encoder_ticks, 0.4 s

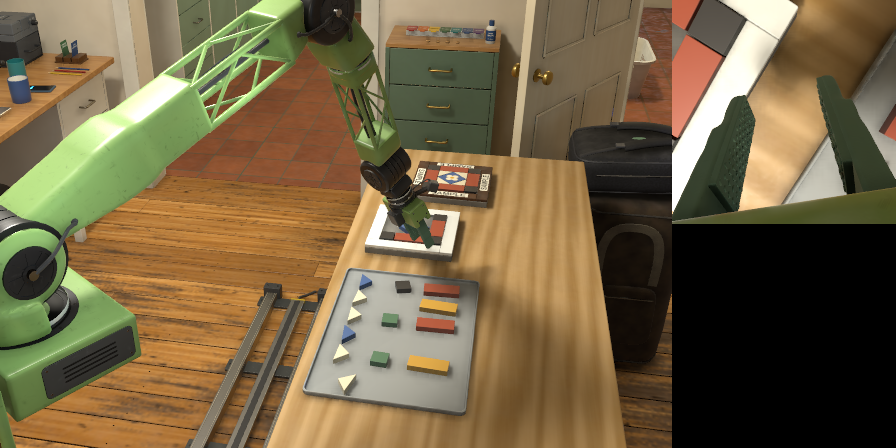R joints -2 66 90 -86 11 -82, 1030 -12 891, 39 -18 -90, -23 -97 10, 46. Torso joints 899. Base. Camera -309 -1047 1886, 62 61 -49, 70 -71 -1
2024,2803,3072,1068,2177,1114,46,899,0,0,2048

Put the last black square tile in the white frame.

1989,2806,3132,932,2364,1405,46,899,0,0,2048
